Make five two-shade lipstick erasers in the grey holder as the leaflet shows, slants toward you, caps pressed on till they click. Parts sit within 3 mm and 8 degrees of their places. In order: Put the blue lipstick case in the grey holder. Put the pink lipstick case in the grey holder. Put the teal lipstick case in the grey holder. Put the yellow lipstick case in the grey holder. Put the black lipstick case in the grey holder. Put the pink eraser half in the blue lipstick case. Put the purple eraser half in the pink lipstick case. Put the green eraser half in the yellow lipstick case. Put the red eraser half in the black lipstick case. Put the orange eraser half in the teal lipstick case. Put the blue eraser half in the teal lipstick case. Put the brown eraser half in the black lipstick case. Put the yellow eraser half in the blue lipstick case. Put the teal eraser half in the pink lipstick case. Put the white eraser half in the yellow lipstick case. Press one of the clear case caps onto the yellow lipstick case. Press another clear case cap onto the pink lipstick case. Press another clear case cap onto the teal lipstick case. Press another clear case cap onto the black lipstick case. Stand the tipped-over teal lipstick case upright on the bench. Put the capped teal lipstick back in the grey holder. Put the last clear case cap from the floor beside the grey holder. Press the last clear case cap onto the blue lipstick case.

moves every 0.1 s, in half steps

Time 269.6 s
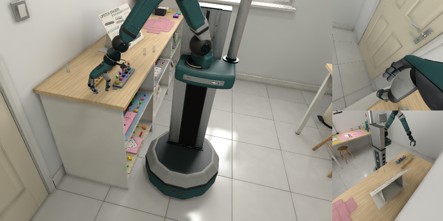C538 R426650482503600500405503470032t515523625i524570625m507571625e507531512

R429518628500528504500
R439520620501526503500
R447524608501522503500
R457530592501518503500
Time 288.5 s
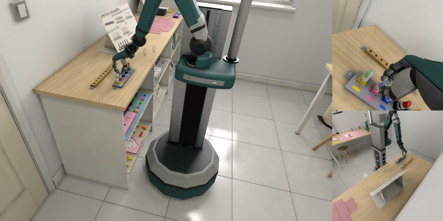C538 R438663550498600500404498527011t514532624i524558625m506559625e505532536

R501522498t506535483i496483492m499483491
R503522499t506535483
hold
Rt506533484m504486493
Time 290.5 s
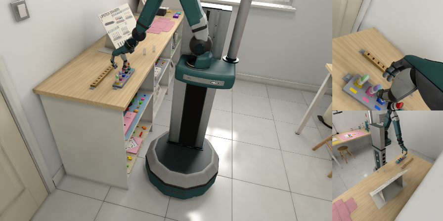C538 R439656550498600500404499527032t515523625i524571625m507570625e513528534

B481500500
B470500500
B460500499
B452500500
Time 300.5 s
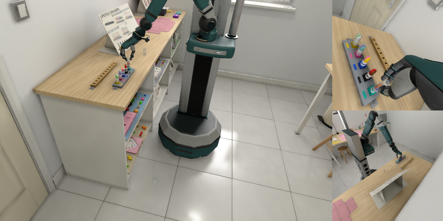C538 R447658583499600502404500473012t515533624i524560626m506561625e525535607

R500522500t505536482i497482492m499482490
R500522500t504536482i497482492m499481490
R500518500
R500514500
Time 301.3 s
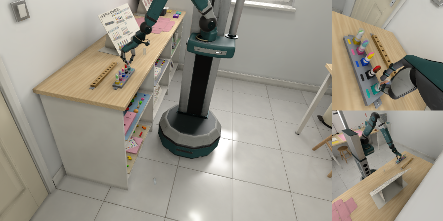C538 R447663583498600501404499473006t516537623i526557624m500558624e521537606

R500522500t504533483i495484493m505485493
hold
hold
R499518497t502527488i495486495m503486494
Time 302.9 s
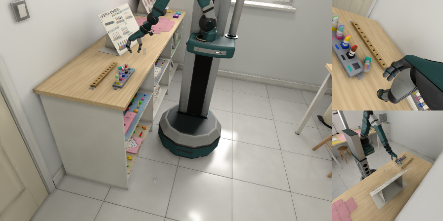C538 R456655610499600501400499494033t515523624i524571625m506572625e534529617

R530500608500528500500
R531500611500528500500
R532500609501528498500
R534502610501530498500
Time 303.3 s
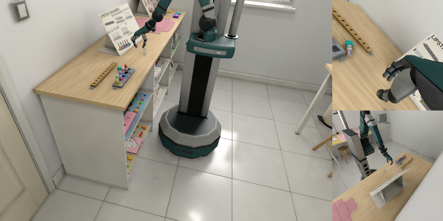C538 R461654628499600500401499512032t515523624i524571625m507571625e538527624

R533504607500530500500
R527514591500524500500
R521530571501518498500
R512542544501510498500
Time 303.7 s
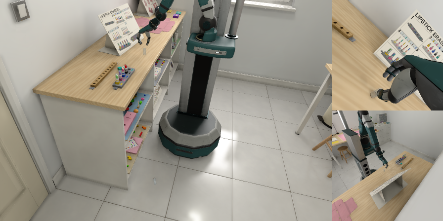C538 R468658649500600500405500532032t515523624i524571625m507571625e537528630

R506542520
R503526507
hold
R501500503
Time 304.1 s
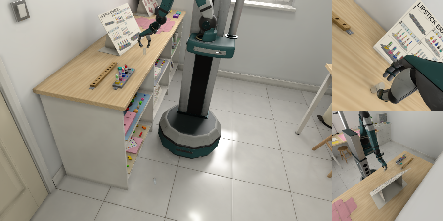C538 R468663651501600500406500533032t515523624i524571625m507571625e532531632

hold
hold
hold
R500512500
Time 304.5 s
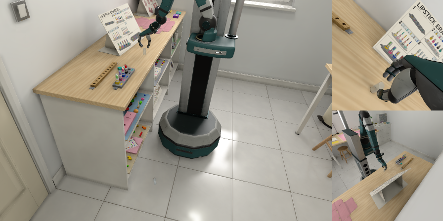C538 R468663651500600500406500533032t515523624i524571625m507571625e532531632

R500526500499502502500
R499530502
R500524500500500500500
R500514500
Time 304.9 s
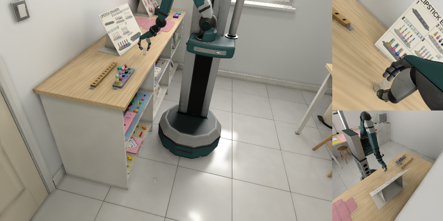C538 R468669651500600500406500534032t515523624i524571625m507571625e527534634

hold
hold
Rt500504500i500495500m500495500
Rt500500501i500499500m500500501
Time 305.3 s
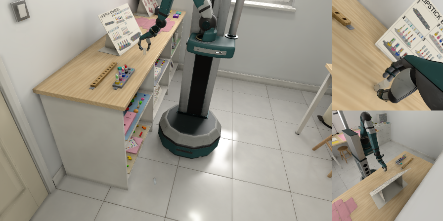C538 R468669651500600500406500534029t515525624i524569625m507569625e526534635

Rt500505500i500498500m500498500
Rt500504500i500496500m500495500
Rt500505500i500496500m500495500
Rt500504500i500496500m500495500
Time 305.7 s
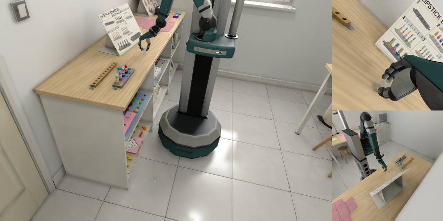C538 R468669651500600500406500534022t515529624i524566625m507565625e526534635

Rt500504500i500496500m500495500
Rt500501500i500499500m500499500
Rt500507498i499497499m500497499
Rt501512496i499495498m499495497
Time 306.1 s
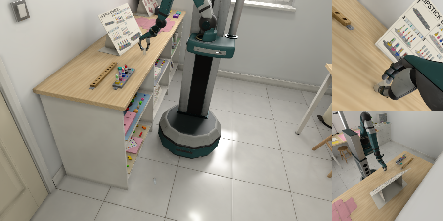C538 R468669651500600500406500534015t516532624i523562625m507563625e526534635

R500496500t500507498i500497499m500496498
R500480500t500507498i500497499m500495498
R500456500t500507498
R502428501t500509497i499496499m500494498
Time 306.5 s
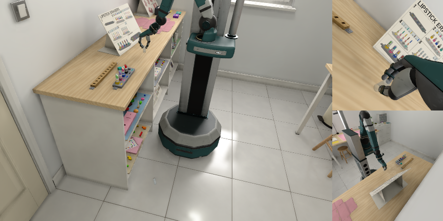C538 R468663651500600500406500534014t516533624i524562624m507563625e530532633

R502412501
R501420498t500510497
R501442498t500511497i499495499m499493498
R500470500t500512496m499493497
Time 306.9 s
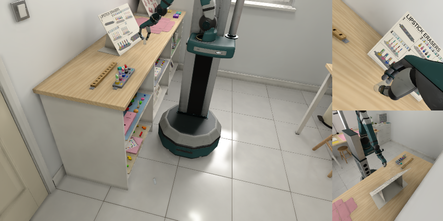C538 R469649651500600500406500534013t516533624i524561625m507562625e545525628

R499490502t501513496m499492497
Ri499494498
hold
R498500496
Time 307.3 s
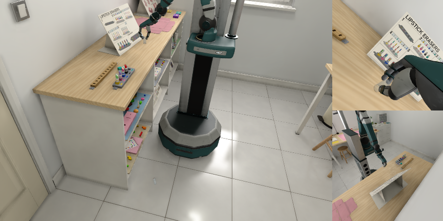C538 R468648651500600500406500534013t516533624i523561625m506562625e546524627

R493500481500494500500
R487500461500490500500
R481500433499482502500
R474498412501476503500
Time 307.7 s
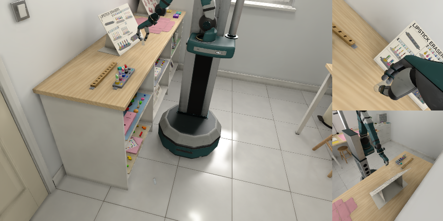C538 R465648641500600500403500524013t516533624i523561625m506562625e546524626

R470498399501472503500
R469498394499472502500
R468500391497474501500
R468500391497474501500
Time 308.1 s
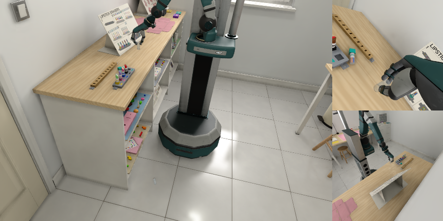C538 R459647621499600500400499505013t516533624i523561625m506562625e543525621

R467498388499474502500
R469498389499474502500
R469500389499476502500
R469500389498478503500t500513496
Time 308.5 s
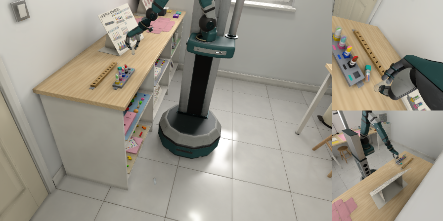C538 R453647602498600500401498489013t516533624i523561625m506562625e538527615

R470498388498478503500
R471498391499478502500
R474500400497482501500
R477504414497486501500
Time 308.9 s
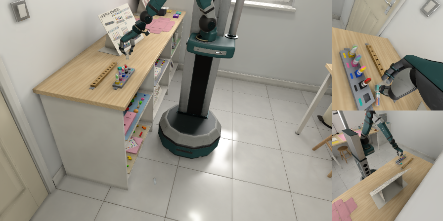C538 R446647578497600499404497473013t515533624i523561625m506562625e532530608

R486516441499490502500
R493524467499494502500
R497516486
R500506496
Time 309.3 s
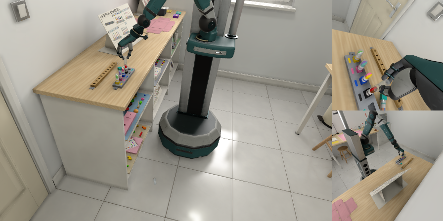C538 R444650572497600498405496469013t515533624i523561625m506562625e528533604

hold
hold
R501500498500498500500t500515495i499493498m500491496
R503502499503496499500t500518494i499492497m500490496
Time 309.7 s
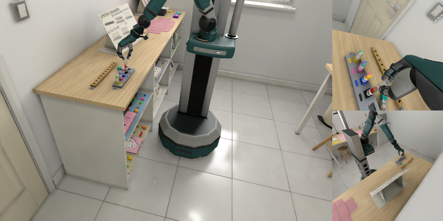C538 R445651572497600498405496468012t515533624i523561625m506562625e528533604

R503508499
R500514500t501518494
R500520500
R500524500
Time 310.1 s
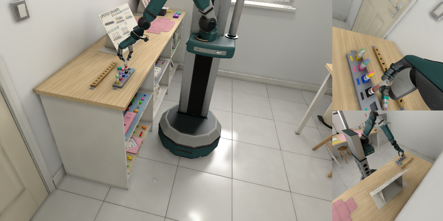C538 R445654572497600499406497467012t514534624i524560624m506562625e526534604

R500524500
R500522500t502521493i498491498m499488495
R500522500t504532485i497485494m499482491
R500520500t505533484i497484494
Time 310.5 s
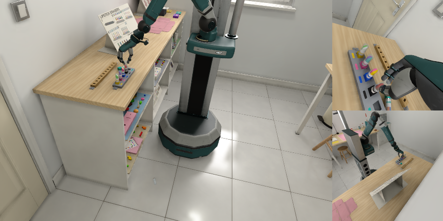C538 R445659572497600499406497467011t514535624i523560625m506562625e523537603

R500522500t505534484i497483493m499480491
R502522501
R500518500
R500516500
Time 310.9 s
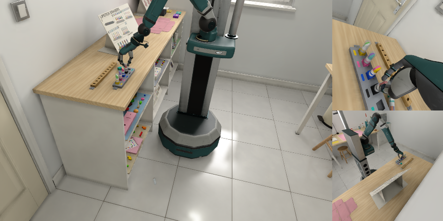C538 R445663572497600499406497467008t517536624i523560625m501559625e520539602

R500514500t501530486m504484492
R500516500t501531485m504484491
R500522500t500532484i498483493m504483491
R502524501
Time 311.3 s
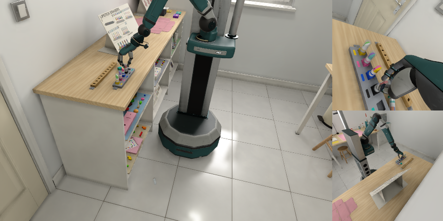C538 R444663572496600499406496467010t518535624i524559625m506560625e519539601

Rt502534482i498484493m501483491
R503522499
hold
hold
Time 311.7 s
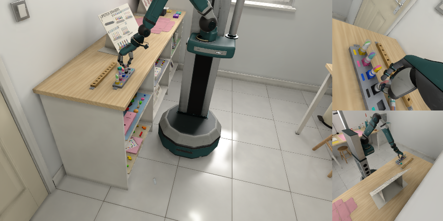C538 R445664572496600499406496467008t518537623i525559624m503561624e519540601

Rt502530485i496486494m502483492
R500516500t501515494i498493498m502492497
R500512500t500499500i501500500m501500500
R500508500t500498500i501502500m500502500
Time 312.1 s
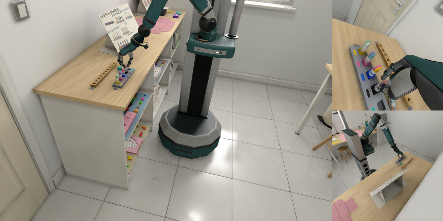C538 R445664572496600499406496467011t518534623i525560624m503561624e519540601

R503502499t499497500i500504500m499504500
R502486501t499491500i499510500m500509500
R500468500t497488501i499511501m501511501
R500460500t498491501i499507501m503506501
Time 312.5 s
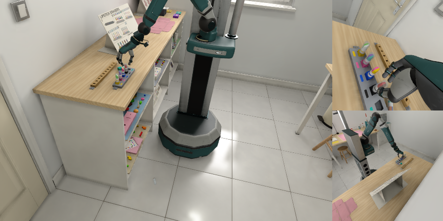C538 R445660572497600499406497467030t517525624i525570625m503571625e522538602

R500462500t498496501i499502501
R500476500m502499500
Rm501499500
hold
hold
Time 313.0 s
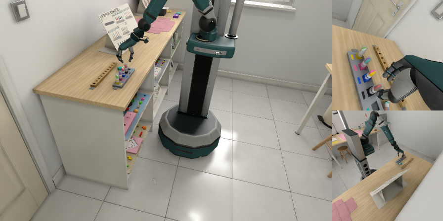C538 R445656572497600499406497467032t515523624i524570626m506571625e525535603

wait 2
Rt500496501i500505501m500496498
Rt499486502i497517502m499483486
Rt500474501i495527501m499473467
Rt500470498i495527498m500479461
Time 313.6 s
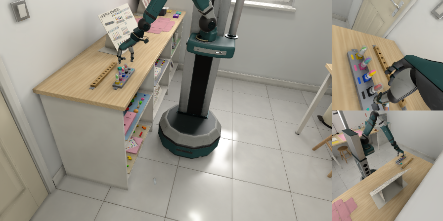C538 R445656572497600499406497467050t515505626i521592628m505548603e525535603

Rt501477497i494519496m501490468
Rt500488497m501498480
hold
Rm500500495
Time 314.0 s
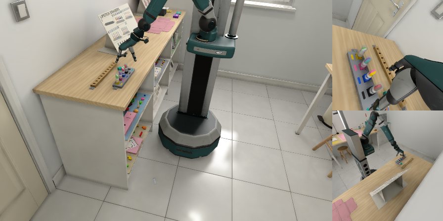C538 R445656572497600499406497467071t515488623i516605624m506543576e525535603

hold
B508500500
B521500500
B536500500
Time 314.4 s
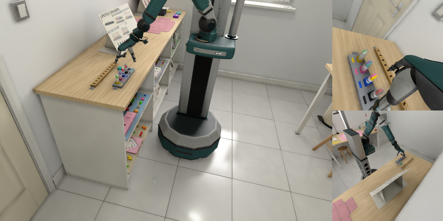C538 R444655567497600499406497467071t515488623i516605624m506544575e524535600

B548500499
B556500499
B559500499
B560500500
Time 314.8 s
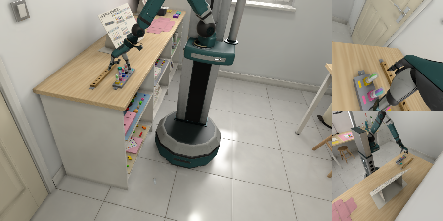C538 R438656544497600499405497468071t515488623i516605624m506544575e518535578

B554500500
B546500499
B533500499
B519500500
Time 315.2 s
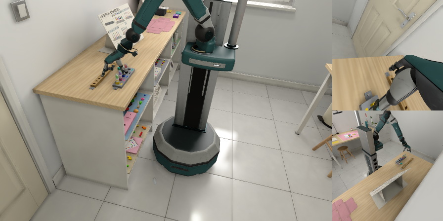C538 R433656527497600500405497468071t515488623i516605624m506544575e513535559

hold
hold
hold
hold
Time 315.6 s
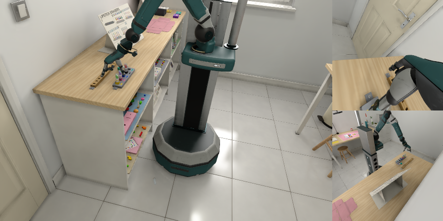C538 R433656526497600499405497468071t515488623i516605624m506544575e513535557

hold
hold
R500488512497506501500t500510501i499495501
R500478526493514500500t500516501i499489501
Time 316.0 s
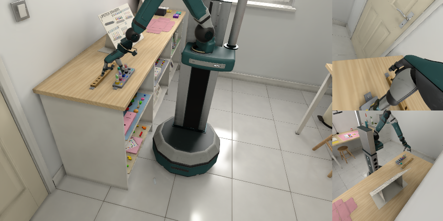C538 R433654528497600498405496471065t515493624i515602625m506544575e514535558

R501482553486528500500t500515501i500488501
R501494577480540501500t500512500i500487500
R499500590476546504500t500513500i500487500
R500500593475548503500t500514500i500487500
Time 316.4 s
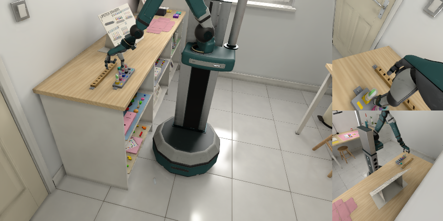C538 R433653543493598484400493500039t515510624i515585625m506544575e516532564

R501502594475548503500t500513500i500487500
R501502594475548505500t500510500i500488500
R501502594475548505500t501506499i501492499m500500499
R503502595475546505500t500500499i500497500
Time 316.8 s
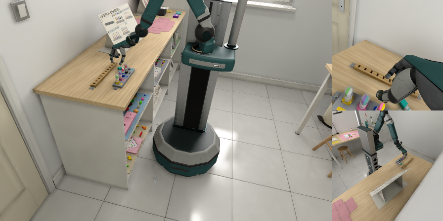C538 R433653561482593470407494536021t516522624i516572625m506544574e517532571

R503502595476546508500t500499500i500498500
R504504593475546510500t500514497i501485497m500500498
R504504593475546510500t500502500i500498500m500500501
R505508589477542509500t501510498i501490498m500500499
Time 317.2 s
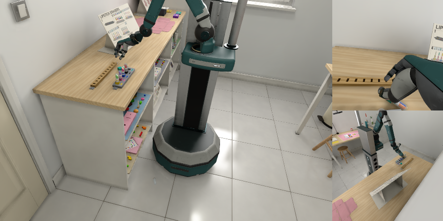C538 R433653577466586462422497563010t515528623i516564624m506544573e516532577

R503524569483532508500t500494502i499507502m500500501
R503542543490520505500m500500501
R500554522
R501556510
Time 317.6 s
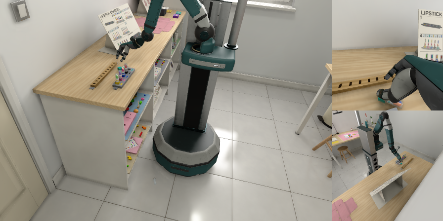C538 R433660586457581461433500575018t515523624i515570626m506543574e509537582

R500552504
R501544503
R502526501
hold
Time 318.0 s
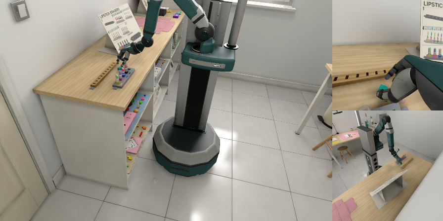C538 R433669587457581461433500575019t515523625i515571626m506543574e501544583

hold
hold
R498512499
R498524499
